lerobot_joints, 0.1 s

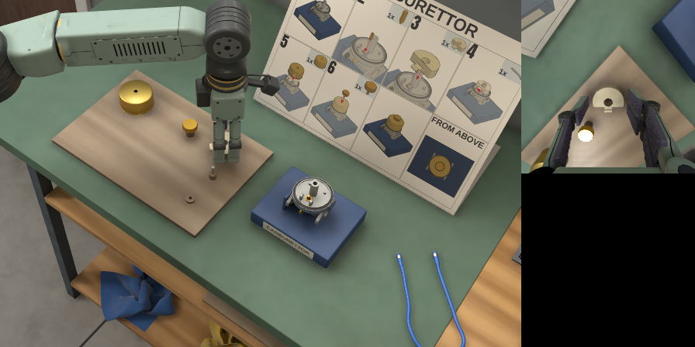R joints -18 98 82 90 82 97 -7, 714 -253 37, 0 0 -100, -91 -41 0, 62. Torso joints 619. Base. Camera -55 -486 1014, 59 12 -80, 29 -96 6
{"j1.pos": -18.1, "j2.pos": 97.9, "j3.pos": 82.5, "j4.pos": 89.9, "j5.pos": 82.1, "j6.pos": 97.5, "j7.pos": -7.3, "grip.pos": 52, "t1.pos": 618.6, "forward.pos": 0.0, "left.pos": 0.0, "turn_left.pos": 0.0}

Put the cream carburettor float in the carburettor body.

{"j1.pos": -18.2, "j2.pos": 97.4, "j3.pos": 83.0, "j4.pos": 90.3, "j5.pos": 82.5, "j6.pos": 96.9, "j7.pos": -7.2, "grip.pos": 37, "t1.pos": 618.7, "forward.pos": 0.1, "left.pos": 0.2, "turn_left.pos": 0.0}
